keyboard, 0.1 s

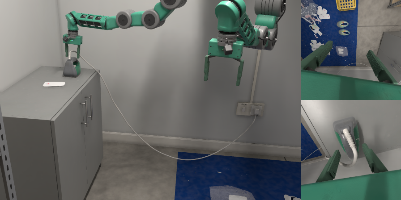R -488 552 1987, -9 100 1, -99 -9 12, 63. L 267 369 1074, 0 100 0, -92 0 39, 104. Base. Camera 668, 1 39 92, 100 -3 0

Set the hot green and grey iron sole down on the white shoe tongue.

R> a1 f8 x9
